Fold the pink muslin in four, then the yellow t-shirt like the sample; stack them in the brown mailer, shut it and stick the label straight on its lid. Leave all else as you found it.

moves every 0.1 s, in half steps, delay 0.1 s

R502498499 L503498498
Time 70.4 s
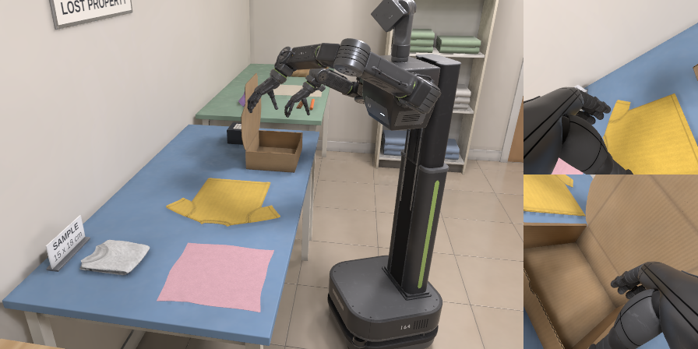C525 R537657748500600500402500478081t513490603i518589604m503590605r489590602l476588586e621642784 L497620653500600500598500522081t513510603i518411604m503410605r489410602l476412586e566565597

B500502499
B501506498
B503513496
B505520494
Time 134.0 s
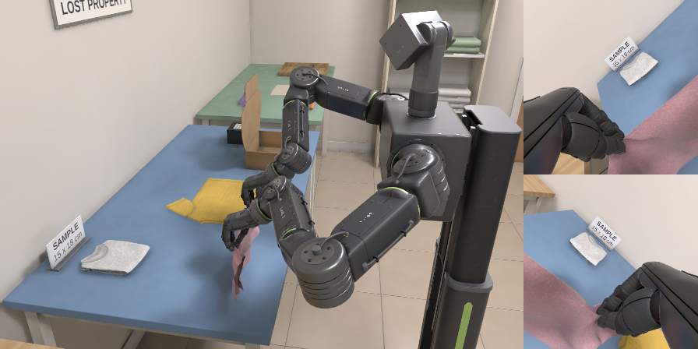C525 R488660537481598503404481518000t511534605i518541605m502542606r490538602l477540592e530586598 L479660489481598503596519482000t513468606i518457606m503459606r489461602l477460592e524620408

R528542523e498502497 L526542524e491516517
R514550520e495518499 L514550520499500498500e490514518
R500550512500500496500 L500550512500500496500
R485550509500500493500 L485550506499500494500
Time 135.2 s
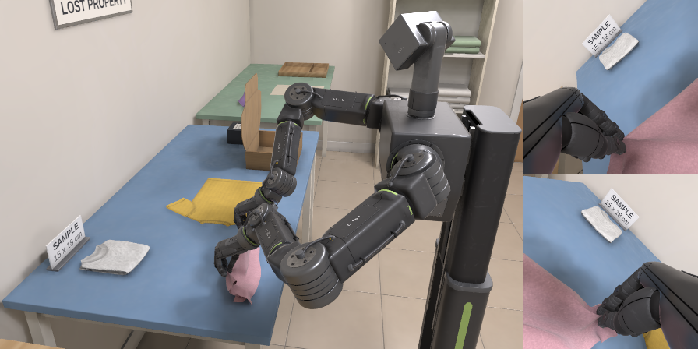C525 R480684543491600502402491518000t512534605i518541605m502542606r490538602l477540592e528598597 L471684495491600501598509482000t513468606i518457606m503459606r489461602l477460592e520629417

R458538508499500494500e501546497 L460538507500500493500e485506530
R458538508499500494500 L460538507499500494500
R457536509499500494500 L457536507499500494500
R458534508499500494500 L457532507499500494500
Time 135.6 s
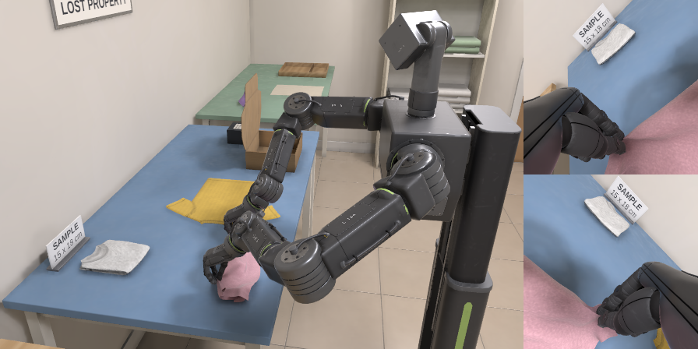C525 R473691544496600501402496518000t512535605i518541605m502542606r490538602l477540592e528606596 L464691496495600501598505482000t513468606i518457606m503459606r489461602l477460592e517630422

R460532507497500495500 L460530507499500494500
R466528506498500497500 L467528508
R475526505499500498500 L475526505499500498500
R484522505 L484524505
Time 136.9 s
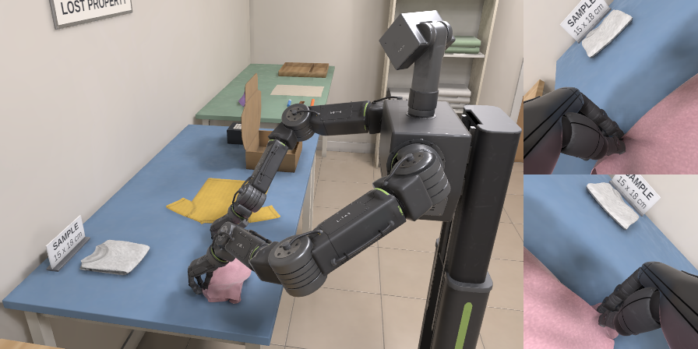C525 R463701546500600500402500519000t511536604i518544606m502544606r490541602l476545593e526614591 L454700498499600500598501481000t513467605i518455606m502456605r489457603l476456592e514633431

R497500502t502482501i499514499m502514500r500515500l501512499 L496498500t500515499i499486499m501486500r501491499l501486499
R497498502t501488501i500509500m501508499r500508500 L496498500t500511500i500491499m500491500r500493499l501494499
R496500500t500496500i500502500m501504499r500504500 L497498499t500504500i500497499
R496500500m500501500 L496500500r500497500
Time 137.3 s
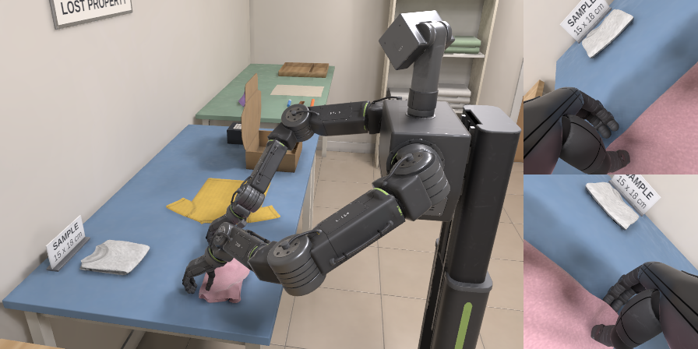C525 R462701547500600500402500519026t513520605i517559605m504559605r489558602l477560592e526614590 L453701498499600500598501482026t513480604i517441605m503442605r490443602l477440592e514633432

R497500502t500501500m500499500 L496500500t500499500i500501500
R498498501t500501500e495498491 L496498500499500498500
L498498501
R500498500
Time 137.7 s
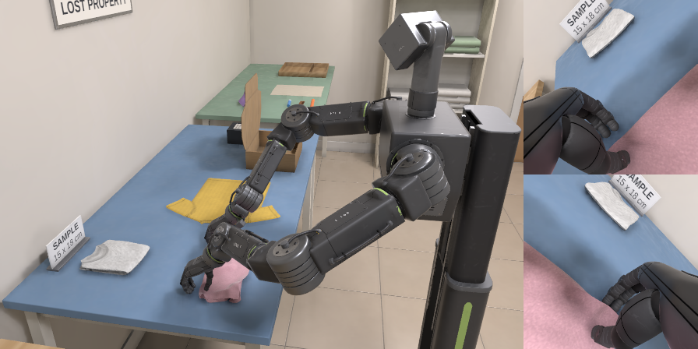C525 R461701547500600500402500519025t513520604i517558606m504558605r489558602l477560592e526614590 L452701498500600500598500481025t513479604i518442605m503442605r490442602l477440592e514633432

hold
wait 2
R503480501500496500500 L504478500501502502500e495484496
R505458501500490500500 L506458499501506502500
R512440500500482500500 L511440496501516502500
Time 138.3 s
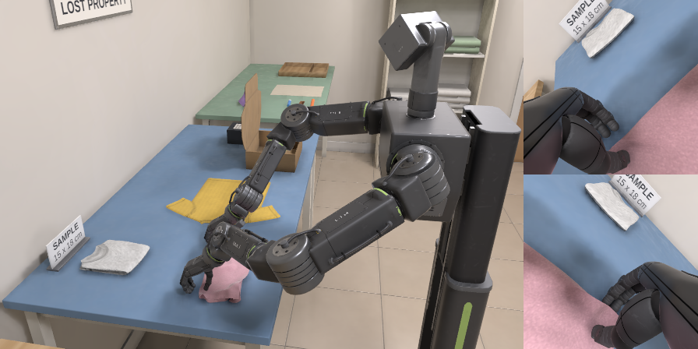C525 R461700547500600500402500518025t513521604i517558606m504558605r489558602l477560592e526613590 L452700498500600500598500481025t513479604i518442605m503442605r490442602l477440592e514633432

R519434496499474498500 L523434491500524500500
R531436493499468498500 L542436484500532500500
R539440488500462500500e514448536 L558442477500536500500
R544450488500460500500e516452530 L568452474502540499500e516474456
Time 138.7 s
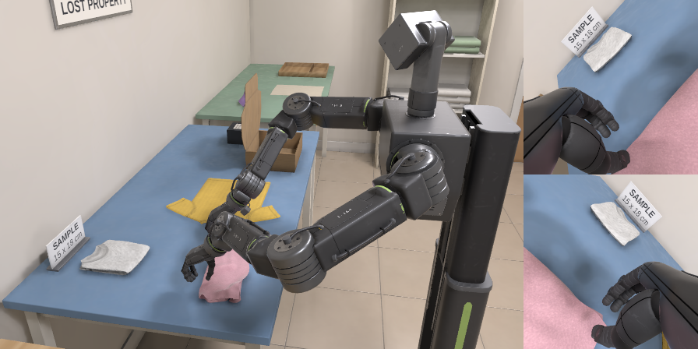C525 R463690546500600500400500504025t513521604i517558606m504558605r489558602l477560592e527605596 L455689497499600500595501469025t513479604i518442605m503442605r490442602l477440592e514627425

R545460485500460500500 L570460473501540497500e529466436
R537470485499460498500e515476526 L565468476501540497500e527468444
R532474483499460498500e513490522 L557472478502540499500
R528476481499460498500e509490515 L552478481500540500500
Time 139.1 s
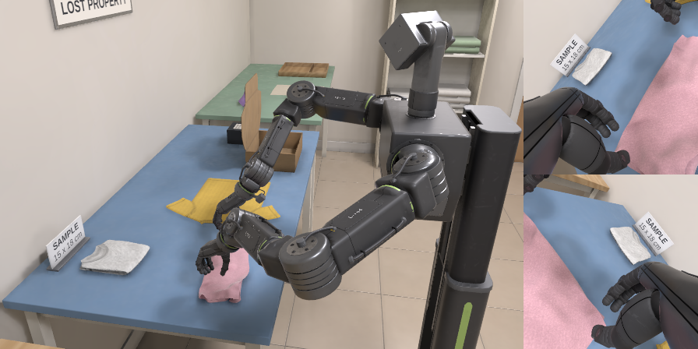C525 R471682544499600500402499480025t513521604i517558606m504558605r489558602l477560592e530598601 L467682492499600500585501447025t513479604i518442605m503442605r490442602l477440592e519621413

R524478479500460500500 L550480482500540500500
R521484476500462500500e504484502 L547484486499540498500
R518488475500464500500e502492499 L541488487501538497500
R513492478500470500500e497498495 L533492490501532497500
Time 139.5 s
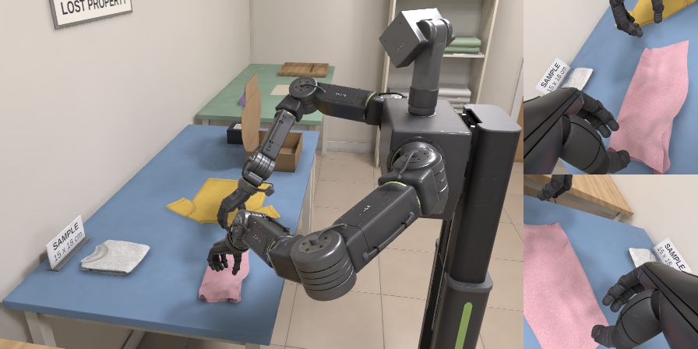C525 R475678540500600500410500457025t513521604i517558606m504558605r489558602l477560592e532595603 L475678489499600500570501429025t513479604i518442605m503442605r490442602l477440592e524615407

R509494483500478500500 L524494493500524500500
R507498491500486500500 L514496496500514500500
L509500499
hold
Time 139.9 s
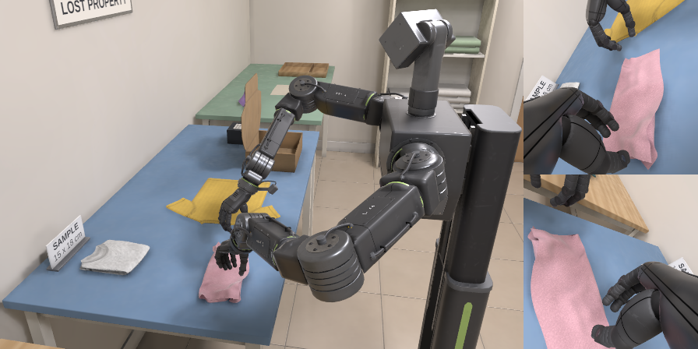C525 R476677537500600500417500444025t513521604i517558606m504558605r489558602l477560592e532594603 L480677487500600500558501418025t513479604i518442605m503442605r490442602l477440592e526613404

hold
R499498503499506498500t500498500i500502500m500502500r500502500l500502500 L495498503500494500500t500504500i500496500m500496500r500496500l500496500
R495498508499514498500 L487500505500486500500t500505500i500495500m500495500r500495500l500494500
R491500512500522500500 L476500507500478500500
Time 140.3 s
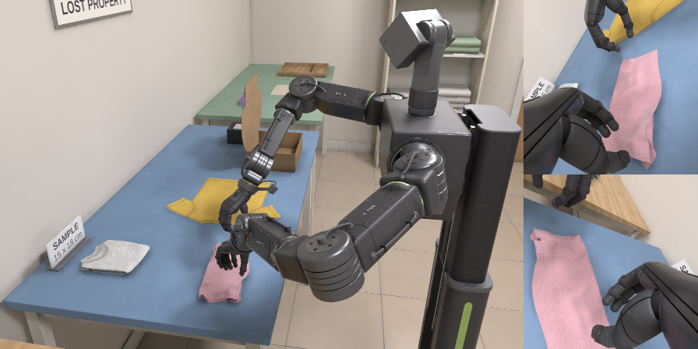C525 R476677537500600500418500443025t513520604i517558606m504559605r489559602l477560592e532594603 L480677487500600501558501418026t513480604i518441605m503441605r490441602l477439592e526613404

R486502515500528500500 L470502508500472500500
R482506517500534500500 L464504510500466500500
R478506518498538501500 L461506512500464500500
R478508518499538503500 L462508514500462500500
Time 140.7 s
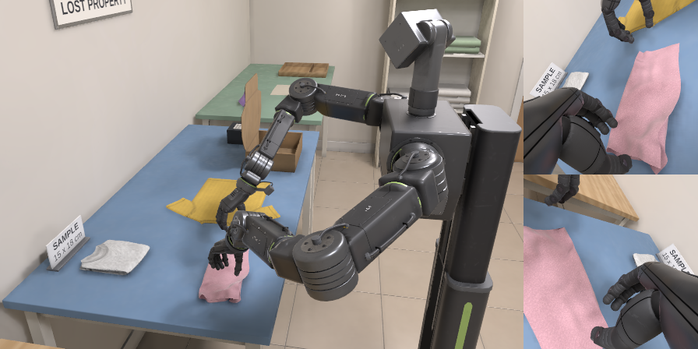C525 R473678539501600500410501457029t513519604i517560606m504560605r489560602l477562592e532597603 L474678489500600501570500428034t513484604i518437605m503437605r490437602l477435592e524615407

R476510519501538502500 L460508515498462501500
R476512519500538500500 L462510514498462501500
R474514518500538500500e488520479 L462514514498462501500
R474520518500538500500e487520478 L462518514499462503500e485520525
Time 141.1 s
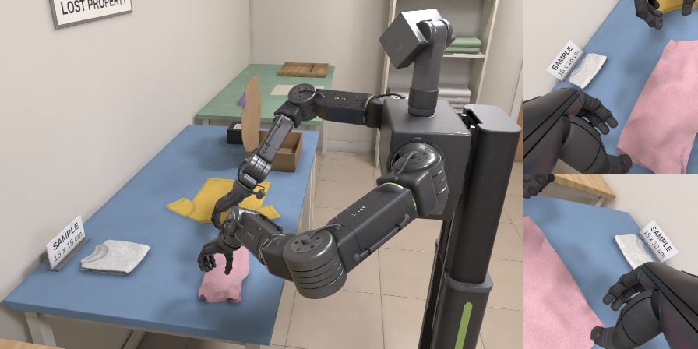C525 R469680542500600500402500480029t513519604i517560606m504560605r489560602l477562592e531601602 L467680491501600500584499446035t513484604i518437605m503437605r490437602l477435592e520619412

R474526518501538502500e487522475 L463524515499462503500
R471536517501538502500 L464532514500464500500
R471544517501536502500 L469538514500466500500
R476542514500528500500 L475536513500472500500
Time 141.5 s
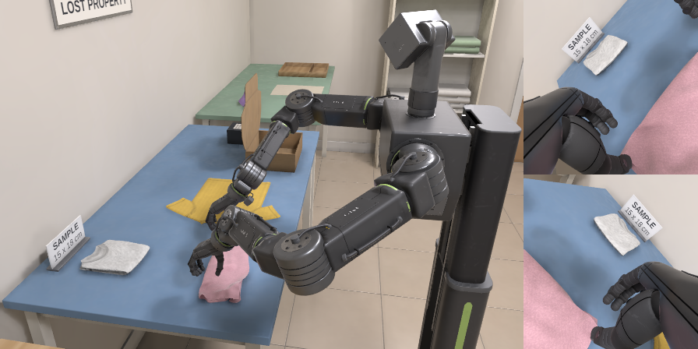C525 R464684545500600499400500503029t513519604i517560606m504560605r489560602l477562592e529605598 L460684493501600500594499467035t513484604i518437605m503437605r490437602l477435592e516623420

R483534510500522500500 L480528510499478503500
R492520507 L490518506499486503500
R498508504501506502500
hold
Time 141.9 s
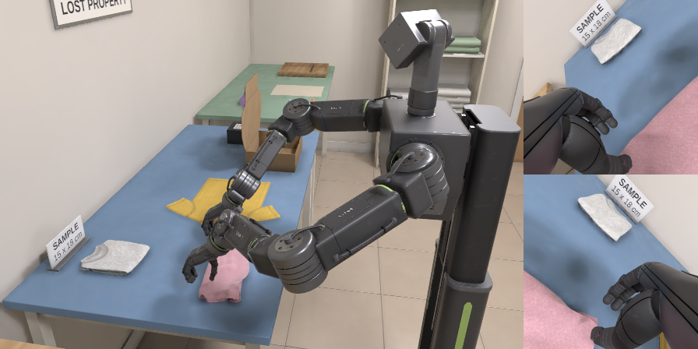C525 R460691547501600499402501518029t513519604i517560606m504560605r489560602l477562592e527611594 L455690495501600500598500481035t513484604i518437605m503437605r490437602l477435592e514627425

hold
R502506499 L503506501
R502514499 L502514499
R502520499 L502524496
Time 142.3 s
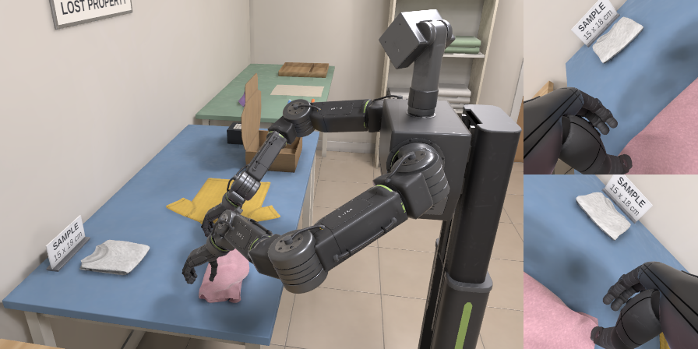C525 R460692547500600500402500518029t513519604i517560606m504560605r489560602l477562592e527611594 L455690495500600500598500482035t513484604i518437605m503437605r490437602l477435592e514627426

R502524499 L502528496
R502528499 L502530496
R502528499501500502500 L502530496500502500500
R501526497 L502528496
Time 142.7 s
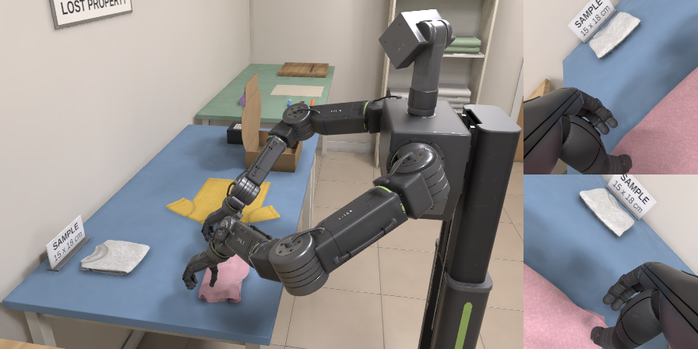C525 R459696547500600500402500518029t513519604i517560606m504560605r489560602l477562592e527614592 L455695495500600500598500482035t513484604i518437605m503437605r490437602l477435592e515630427

R501522497 L502522496
L502514499
R503504501e496500493
hold
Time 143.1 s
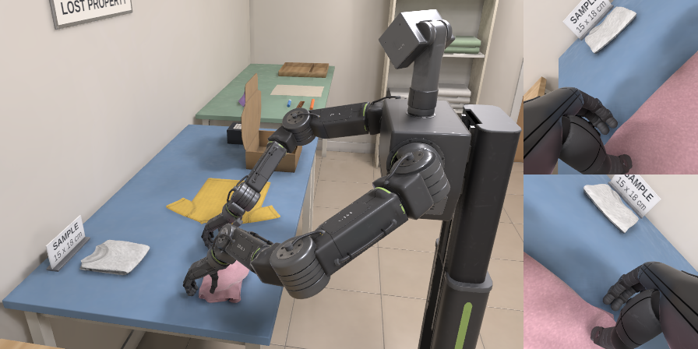C525 R459700547500600500402500518029t513519604i517560606m504560605r489560602l477562592e527617591 L455700494500600500598500481035t513484604i518437605m503437605r490437602l477435592e516632427

hold
hold
Rt500503500i500496500m500498500r500497500l500497500 L503498501t500498500i500502500m500502500r500503500l500502500
Rt500505500i500494500m500495500r500494500l500495500 Lt500495500i500504500m500504500r500505500l500505500
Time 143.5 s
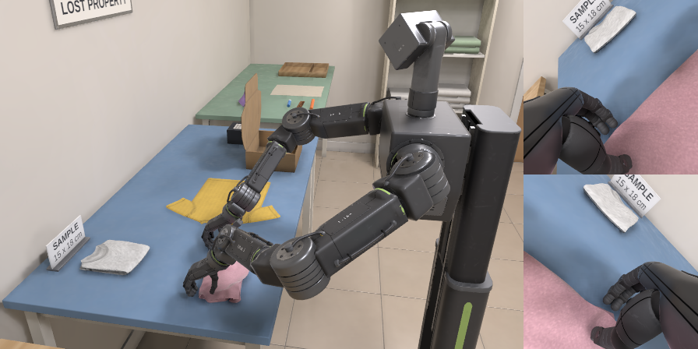C525 R459700547500600500402500518029t513519604i517560606m504560605r489560602l477562592e527617590 L455700494500600500598500481035t513484604i518437605m503437605r490437602l477435592e516632427

Rt500505500i500494500l500495500
Rt500505500i500494500m500495500r500494500l500495500 Lt500496500i500504500m500504500r500505500l500505500
Rt500504500i500494500m500495500r500494500l500494500 Lt500497500i500504500m500504500r500505500l500505500
Rt500504500i500494500m500495500r500494500l501494500 Lt500497500i500504500m500504500r500505500l500505500
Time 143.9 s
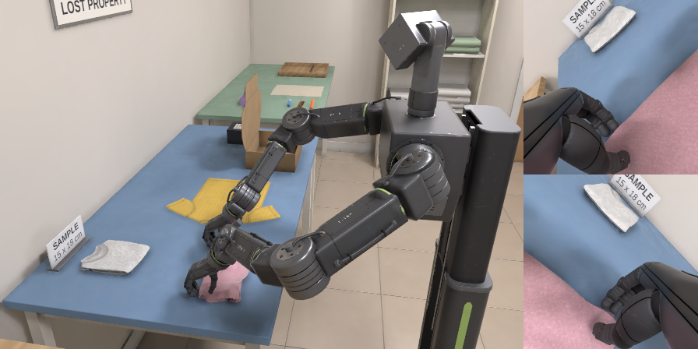C525 R459700547500600500402500518017t513524604i517553606m504555605r489554602l476556592e527617590 L456700494500600500598500481026t513479604i518442605m503441605r490442602l476440592e516632427

Rt500504500i500493500m500495500r500494500l501494500 Lt500497500i500504500m500504500r500505500l500505500
Rt500504500i500493500m500495500r500494500l500494500 Lt500497500i500504500m500504500r500505500l500506500
Rt500504500i500493499m500495500r500494500l500495500 Lt500497500i500504500m500504500r500505500l501506500
Rt500505500i500493498m500495500r500494500l500494500 Lt500497500i500504500m500504500r500505500l501506500
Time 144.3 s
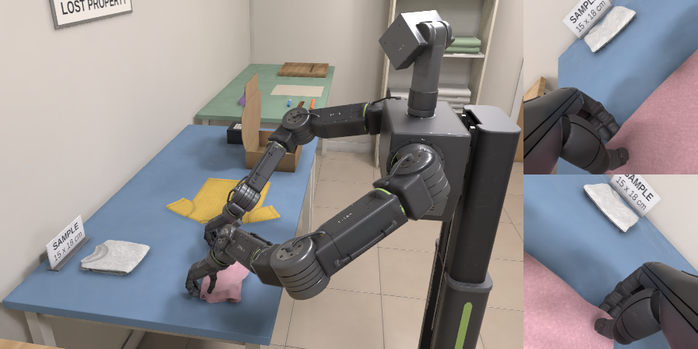C525 R459700547500600500402500518005t513529604i518545606m504549605r489546603l477548592e527617590 L456700494500600500598500481017t513476604i518447605m503446605r490449602l476447592e516632427

Rt500505500m500495500r500494499l500494500 Lt500496500i500504500m500504500r500505500l500506500
Rt500506500m500495500l500495500 Lt499496500i500504500m500504500r500505500l500506500
Rt500507500m500495500 Lt499496500i500504500m500504500r500505500l500506500
Rt500507499m500495499 Lt500496500i500505500m500504500r500505500l500506500
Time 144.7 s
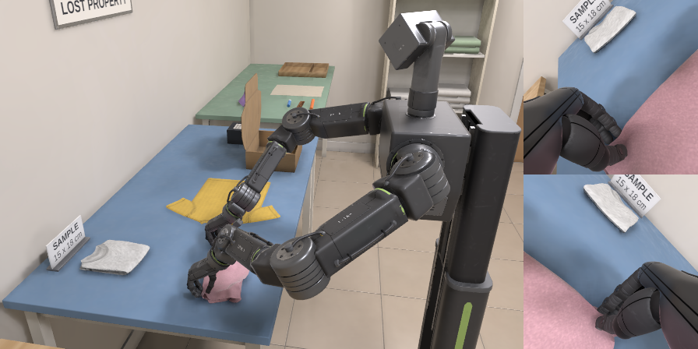C525 R459700547500600500402500518000t513531605i518542606m504543606r489539602l476541592e527617590 L456700494500600500598500481008t513472604i518451605m503451605r490455602l477454592e516632427

Rt502518493i499490496m500495497 Lt500496500i500505500m500504500r500505500
Rt504531485i498483492m501491495 Lt500496500i500505500m500505500r500504500
Rt506540476i496478488m501489493 Lt500495500i500505499m500505500
Rm500488493 Lt500494500i500506498m500505500
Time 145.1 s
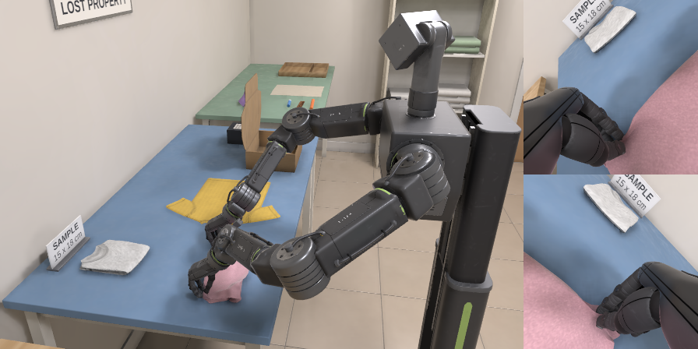C525 R459700547500600500402500518000t512533606i519542605m505542606r489538602l476540592e527617590 L456700494500600500598500481000t513469605i518456606m503456605r489461602l476460592e516632427

Lm500506499
Lt502483494i499509497m501506497
Lt504469485i498516493m502509495
Lt506459476i497521489m502512493
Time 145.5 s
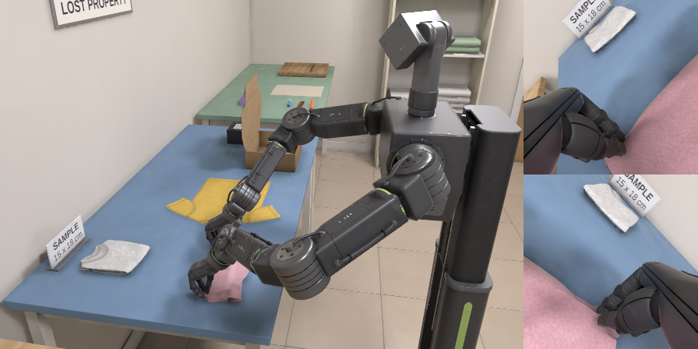C525 R459700547500600500402500518000t512535605i519542605m503542606r489538602l477540592e527617590 L456700494500600500598500481000t512469606i518458605m503459606r490462602l477460592e516632427

hold
hold
Lt507470480
hold
